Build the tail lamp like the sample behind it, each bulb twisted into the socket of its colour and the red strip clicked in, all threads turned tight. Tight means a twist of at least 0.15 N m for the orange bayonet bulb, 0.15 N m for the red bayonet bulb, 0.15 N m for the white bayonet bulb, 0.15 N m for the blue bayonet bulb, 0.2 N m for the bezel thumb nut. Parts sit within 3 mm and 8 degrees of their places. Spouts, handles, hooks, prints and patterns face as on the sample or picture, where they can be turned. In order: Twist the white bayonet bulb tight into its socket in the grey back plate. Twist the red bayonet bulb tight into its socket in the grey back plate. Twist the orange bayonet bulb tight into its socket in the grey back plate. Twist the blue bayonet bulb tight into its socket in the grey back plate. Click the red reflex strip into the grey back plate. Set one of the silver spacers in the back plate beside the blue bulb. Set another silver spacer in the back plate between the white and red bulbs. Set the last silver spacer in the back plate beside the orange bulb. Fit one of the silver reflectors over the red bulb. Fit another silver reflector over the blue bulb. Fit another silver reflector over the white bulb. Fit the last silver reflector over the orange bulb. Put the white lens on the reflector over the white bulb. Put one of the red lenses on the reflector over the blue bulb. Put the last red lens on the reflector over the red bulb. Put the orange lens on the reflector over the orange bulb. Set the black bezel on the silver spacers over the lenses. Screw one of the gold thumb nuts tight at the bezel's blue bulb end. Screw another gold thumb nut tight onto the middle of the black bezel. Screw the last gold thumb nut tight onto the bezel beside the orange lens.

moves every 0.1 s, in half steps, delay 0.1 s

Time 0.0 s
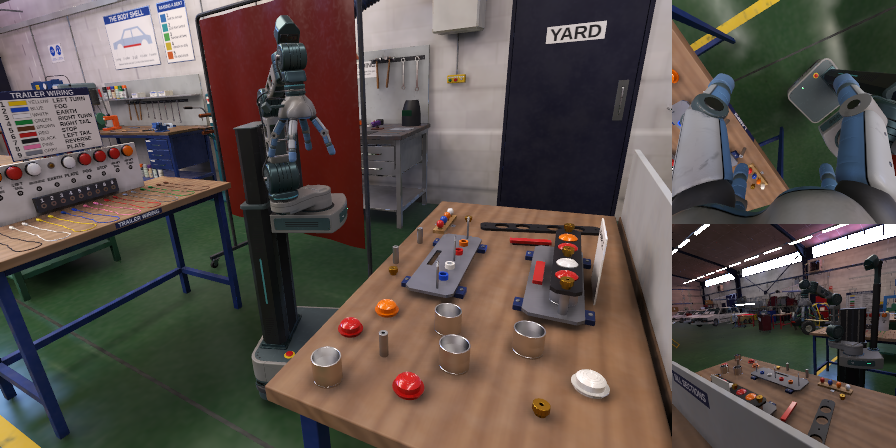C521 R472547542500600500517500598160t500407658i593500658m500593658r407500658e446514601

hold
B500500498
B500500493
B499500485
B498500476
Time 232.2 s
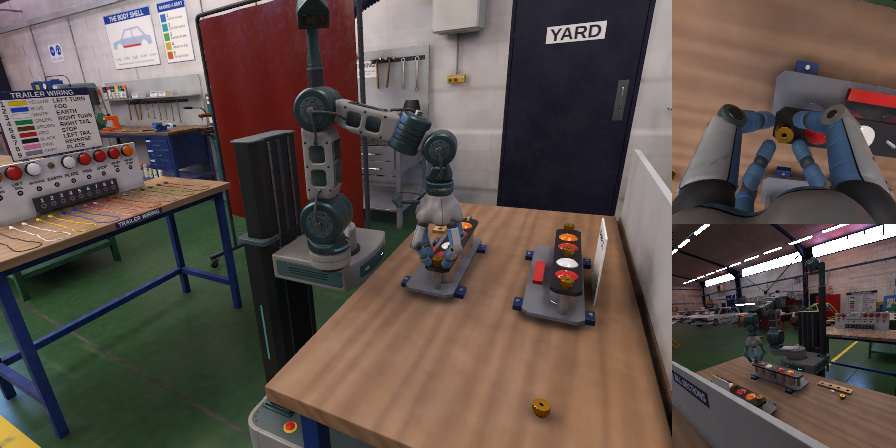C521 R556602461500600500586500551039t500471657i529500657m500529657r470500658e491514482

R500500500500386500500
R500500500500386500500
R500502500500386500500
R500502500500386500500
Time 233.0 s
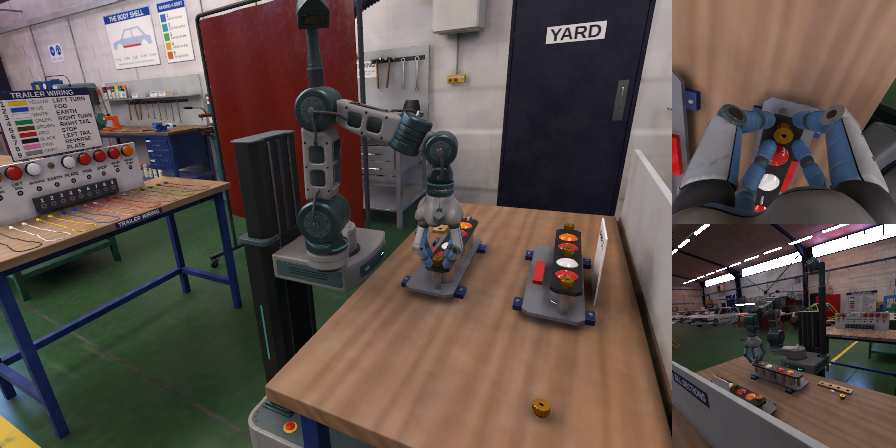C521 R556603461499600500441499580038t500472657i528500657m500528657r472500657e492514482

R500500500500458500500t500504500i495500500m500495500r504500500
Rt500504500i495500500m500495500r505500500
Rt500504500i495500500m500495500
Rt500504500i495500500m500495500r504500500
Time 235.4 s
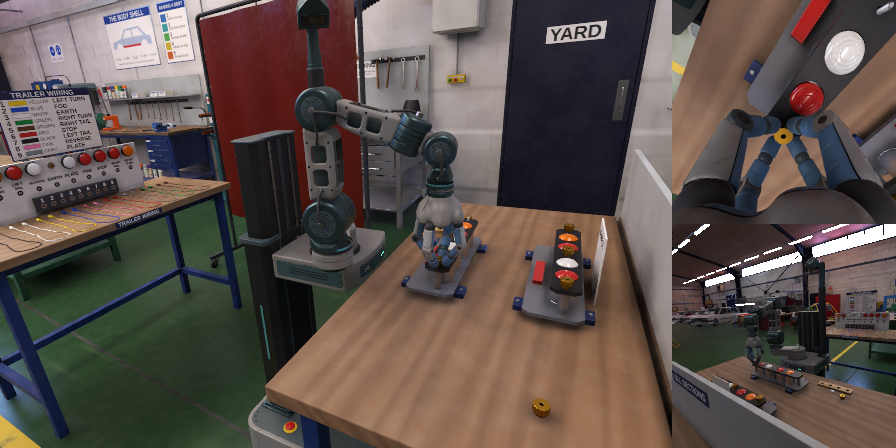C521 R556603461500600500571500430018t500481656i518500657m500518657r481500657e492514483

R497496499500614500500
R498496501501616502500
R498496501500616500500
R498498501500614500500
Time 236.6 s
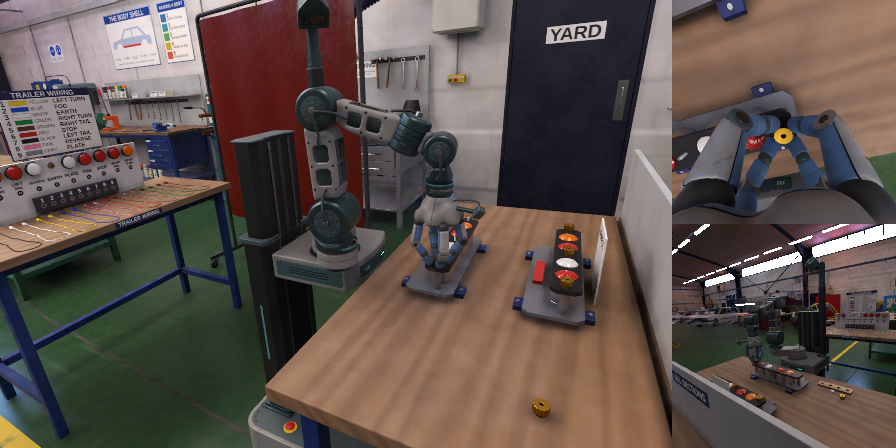C521 R556603461500600500400500507022t500479657i520500658m500521657r479500657e492514484

R500500500t500494501r493500500
Rt500496501i506500500
Rt500498501
Rt500497500i502500500m500503500r497500500
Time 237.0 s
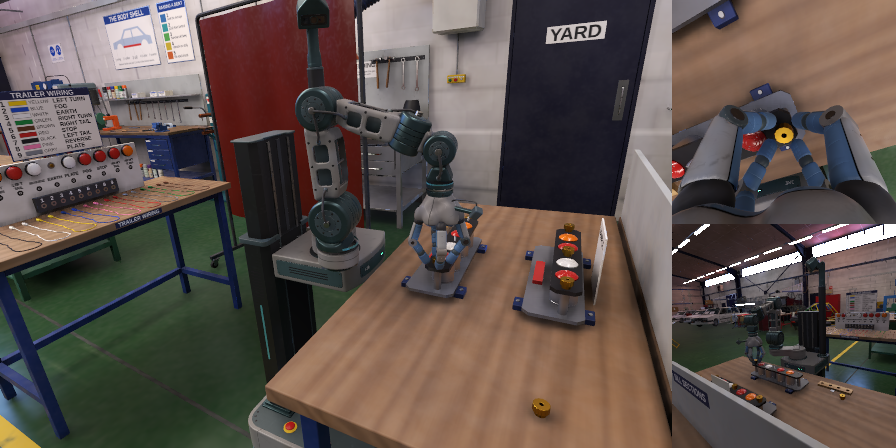C521 R556603461500600500401500512036t500472657i528500658m500528657r472500657e492514484

R500498500t500498500m500502500
R500498500500470500500
R500498500500426500500
R500498500500396500500
R500498500500388500500
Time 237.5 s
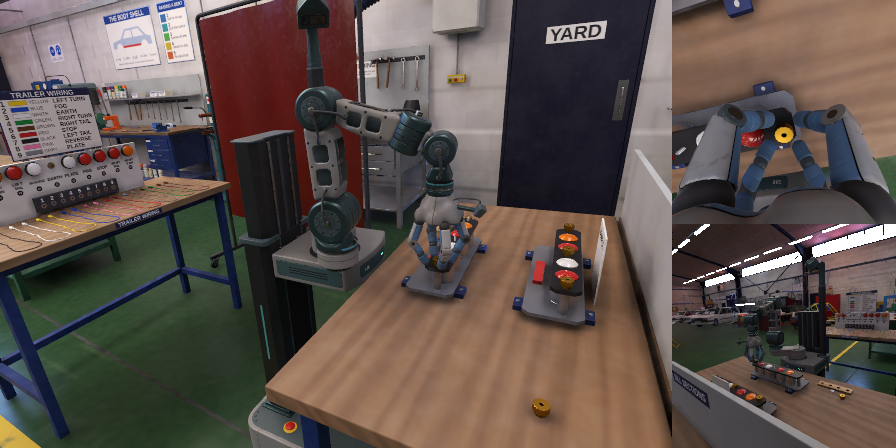C521 R556603461500600500401500487041t500470657i530500658m500530657r470500657e492514484

R500498500500386500500
R500500500500384500500
R500500500500384500500
R500500500500386500500
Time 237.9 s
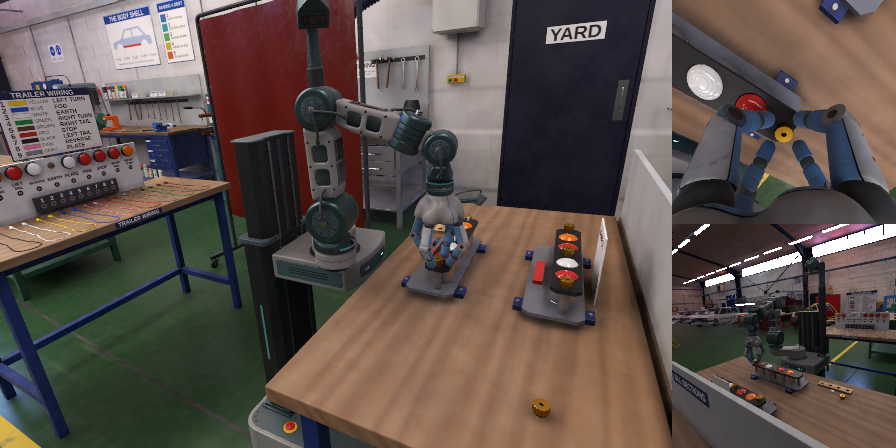C521 R556602461500600500443500418041t500470657i530500658m500530657r469500657e492514483

R500500500500386500500
R500500500500386500500
R500498500500386500500
R500498500500386500500
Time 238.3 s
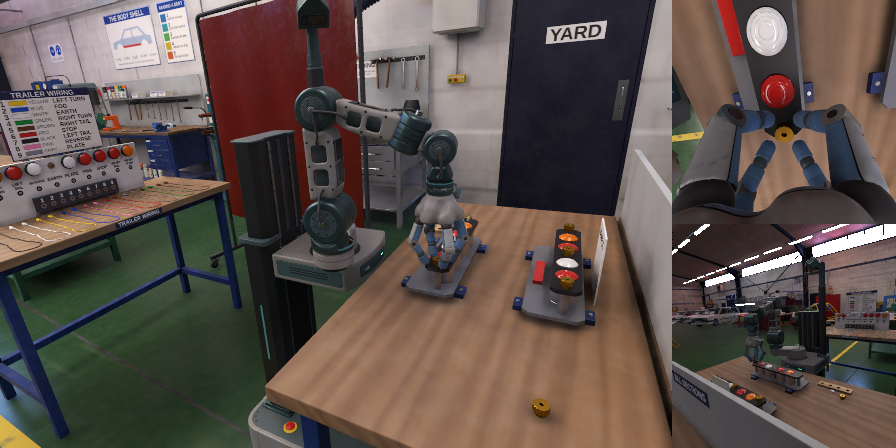C521 R556602461500600500522500403041t500470657i530500658m500530657r469500657e491514483

R500500500500386500500
R500502500500386500500
R500500500500386500500
R500500500500386500500
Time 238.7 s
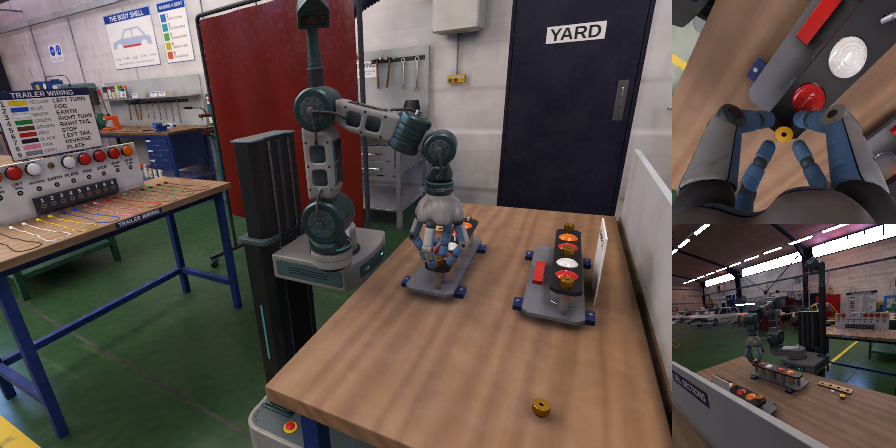C521 R556602461500600500587500451041t500470657i530500658m500530657r469500657e491514482

R500500500500386500500
R500500500500386500500
R500500500500386500500
R500500500500386500500
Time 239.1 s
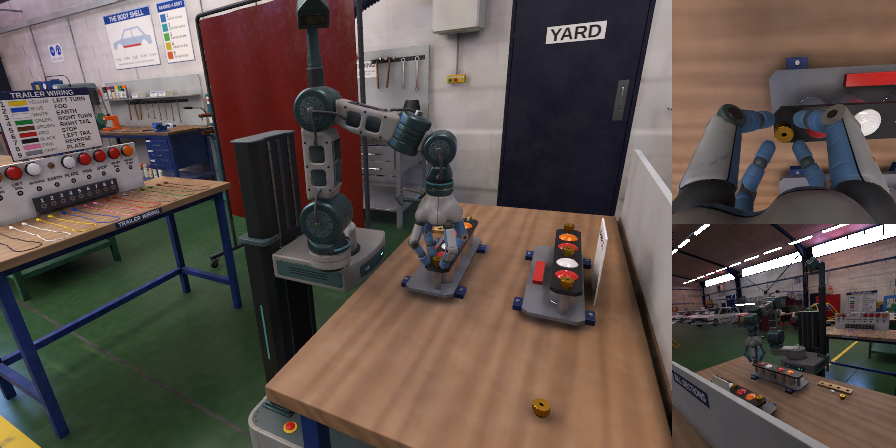C521 R556602461500600500595500532041t500470657i530500658m500530657r469500657e491514482

R500500500500386500500
R500500500500384500500
R500500500500384500500
R500502500500386500500
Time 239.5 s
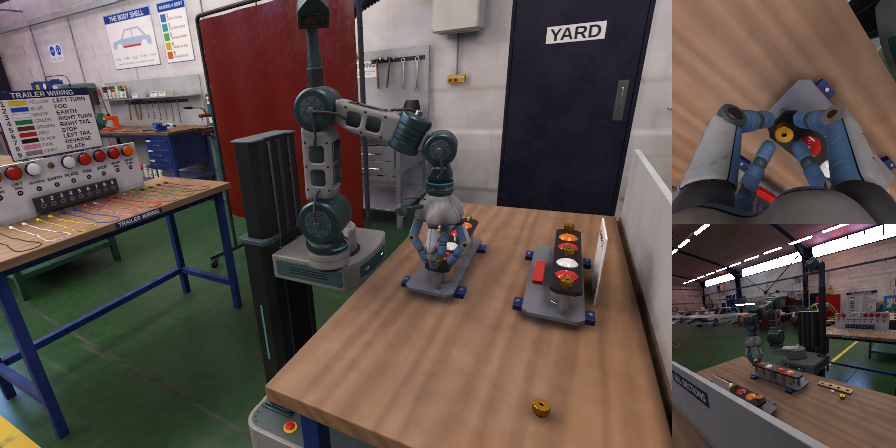C521 R556602461500600501540499592041t500470657i530500658m500530657r469500657e491514482

R500502500499386498500
R500502500499386498500t500501500i498500500m500499500
R500502500500386500500t500505500i495500500m500495500r504500500
R500500500500386500500i495500500
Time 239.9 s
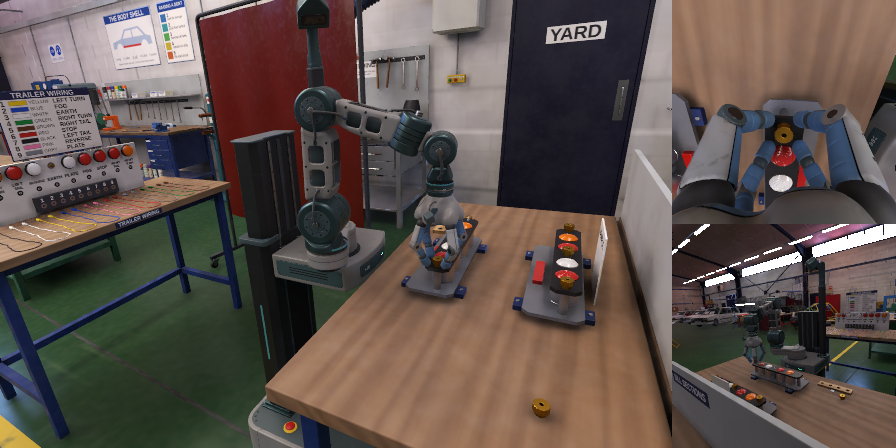C521 R556603461500600500458500591041t500470657i530500658m500530657r469500657e491514482

R500500500500414500500t500505500i495500500m500495500r504500500
R500500500499460498500t500505500i495500500m500495500r504500500
Rt500505500i495500500m500495500r504500500
R500500500500500500500t500505500i495500500m500495500r504500500
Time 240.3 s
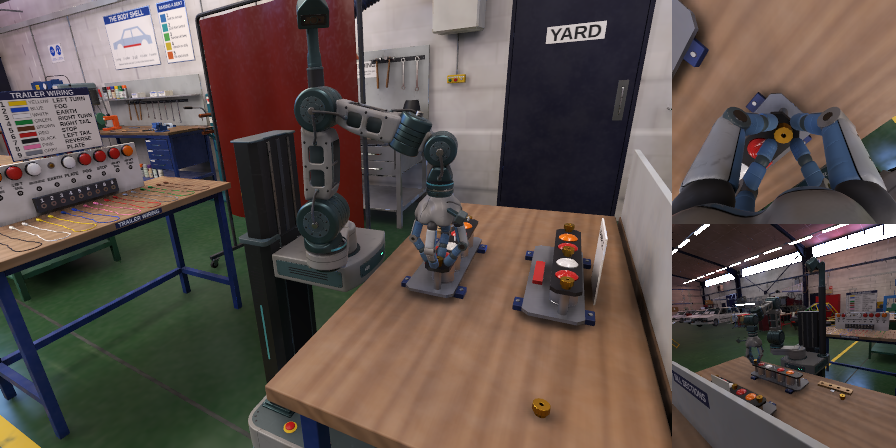C521 R556603461500600500414500552029t500476657i524500658m500524657r474500657e491514482

Rt500505500i495500500m500495500r504500500
Rt500500499i494500500m500499500r504500500
R500500500500528500500t500499499i499500499m500500499r504500500
R500500500500572500500t500503498i496500498m500496498r501500499
